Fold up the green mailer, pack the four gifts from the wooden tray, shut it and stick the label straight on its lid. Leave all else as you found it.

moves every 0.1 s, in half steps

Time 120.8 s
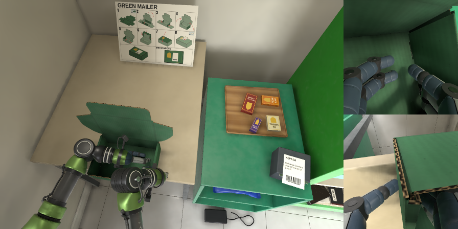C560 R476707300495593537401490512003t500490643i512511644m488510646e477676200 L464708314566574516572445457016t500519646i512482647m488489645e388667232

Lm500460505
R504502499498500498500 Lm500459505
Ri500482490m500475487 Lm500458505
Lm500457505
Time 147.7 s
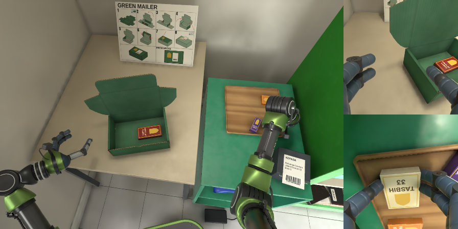C560 R608708351502598518401500512050t500467645i512534646m488534647e555671266 L405673324529538588595500469074t500547645i512455647m488455647e422679215

R500474498
R500446498
R498410498
R491390498500498500500
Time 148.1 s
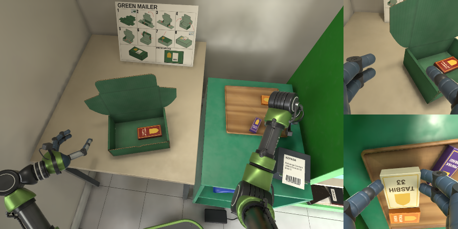C560 R608699351502598518401500512050t500467645i512534646m488534647e555670267 L405673324529538588595500469074t500547645i512455647m488455647e422679215

R463386497500488500500
R428400496498476500500
R383434495498462500500
R354466493500452500500
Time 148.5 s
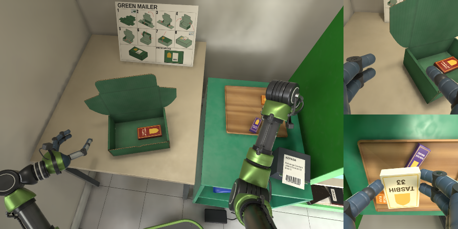C560 R599685351501598518400500501050t500467645i512534646m488534647e553669270 L405673324529538588595500469074t500547645i512455647m488455647e422679215

R333490491500446500500
R329498489500444500500
R327500490500442502500
R327500492500442502500
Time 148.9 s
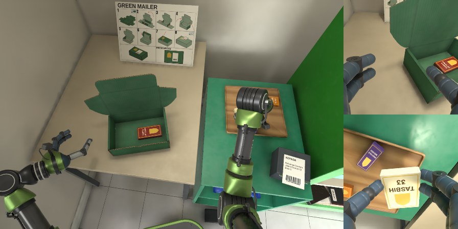C560 R567684349495598517406501466050t500467645i512534646m488534647e543674262 L405673324529538588595500469074t500547645i512455647m488455647e422679215

R327500492500442502500
R325502492498444502500
R325502492498444502500
R325502490500444502500
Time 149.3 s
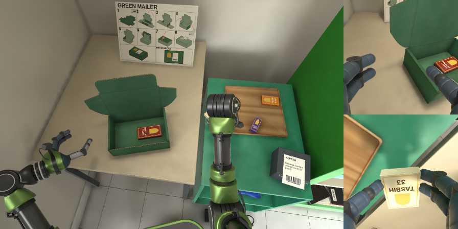C560 R538684348490599513422500438050t500467645i512534646m488534647e536676257 L405673324529538588595500469074t500547645i512455647m488455647e422679215

R325500492500442502500
R327500492500442502500
R325500492500442502500
R327502492500444502500
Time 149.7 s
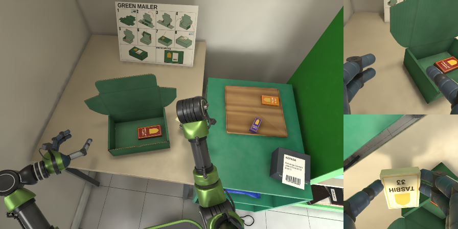C560 R509684347486599509446500416050t500467645i512534646m488534647e530675257 L405673324529538588595500469074t500547645i512455647m488455647e422679215

R325502492500444502500
R325502492500442502500
R325500492500442502500
R325500492500442502500
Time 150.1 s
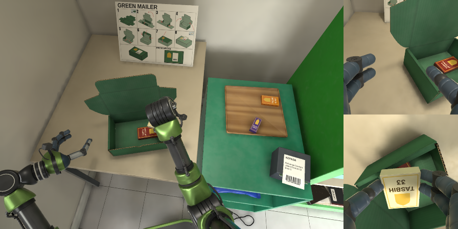C560 R480685345484599504476500403050t500467645i512534646m488534647e522673259 L405673324529538588595500469074t500547645i512455647m488455647e422679215

R325500492500444502500
R329506493498444502500
R352524495498452502500
R383546495501462504500
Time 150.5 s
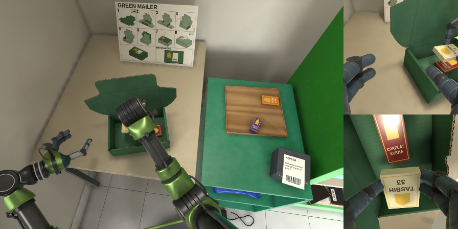C560 R453687344484599498506499400050t500467645i512534646m488534647e511669265 L405673324529538588595500469074t500547645i512455647m488455647e422679215

R426564496501476504500
R459574498501486504500
R485578499
R496580499
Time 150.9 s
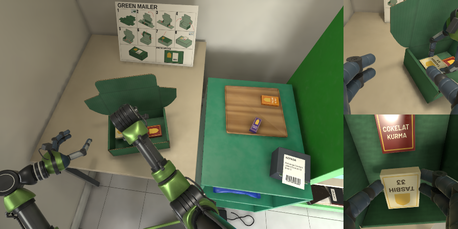C560 R446697344483599497515499401050t500467645i512534646m488534647e509669264 L405673324529538588595500469074t500547645i512455647m488455647e422679215

R500570500 L502498500
R502558500t500511498i500490498m500490498
R504536499t500504500i500497500m500497500
Rt500499500i500501500m500501500
